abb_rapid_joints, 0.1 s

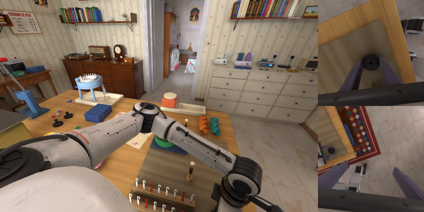R joints 129 46 -101 93 -62 106 -132, 433 -250 383, 0 0 -100, 0 -100 0, 128. L joints 74 22 -94 104 73 -84 9, 389 45 29, 0 0 -100, -96 -27 0, 46. Torso joints 382. Base. Head 46 32. Camera 133 64 574, 59 61 -52, 72 -70 0
T_ROB_R: MoveAbsJ [129.4,46.3,-101.0,93.0,-61.7,106.2,-131.8], vmax, fine, tool0;
T_ROB_R: g_MoveTo 128.0;
T_ROB_L: MoveAbsJ [73.9,21.9,-93.7,103.7,73.0,-84.2,8.7], vmax, fine, tool0;
T_ROB_L: g_MoveTo 46.3;
Set_torso [382.1];
Set_base [0.0,0.0,0.0];
Set_head [45.7,31.6];

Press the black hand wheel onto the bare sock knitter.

T_ROB_L: MoveAbsJ [76.8,23.3,-90.7,106.4,76.6,-87.7,10.5], vmax, fine, tool0;
T_ROB_L: g_MoveTo 36.4;
Set_head [45.6,31.7];
